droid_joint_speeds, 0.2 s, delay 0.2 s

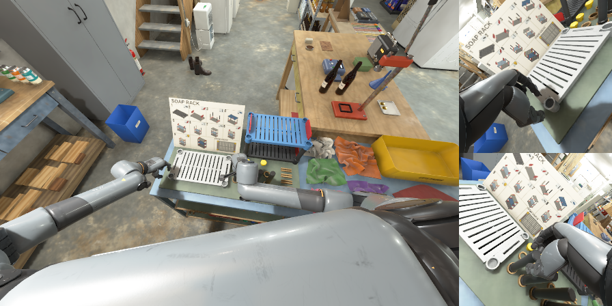R joints 10 41 -65 110 -12 -67 82, 432 -98 169, 0 0 -100, 100 -5 0, 33, tips 17 22 123, 26 71 125, 6 71 125, -13 40 66. L joints 22 60 -66 91 49 -16 8, 505 268 107, 0 0 -100, -78 62 0, 19, tips 16 -22 123, 26 -71 125, 6 -44 75, -13 -40 66. Torso joints 917. Base. Head -10 59. Camera 117 -11 856, 51 -9 -86, -17 -99 0

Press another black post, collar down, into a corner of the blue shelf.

[0.00, -0.01, 0.00, -0.03, -0.01, 0.02, 0.01, 0.79, 0.000, 0.009, 0.000, -0.001, -0.015, 0.000, 0.000, -0.015, 0.000, 0.000, 0.000, 0.000, 0.00, 0.00, 0.00, 0.00, 0.00, 0.00, 0.00, 0.80, 0.000, 0.000, 0.000, 0.000, 0.000, 0.000, 0.000, 0.000, 0.000, 0.000, 0.000, 0.000, 0.000, 0.000, 0.000, 0.00, 0.00, 0.00]
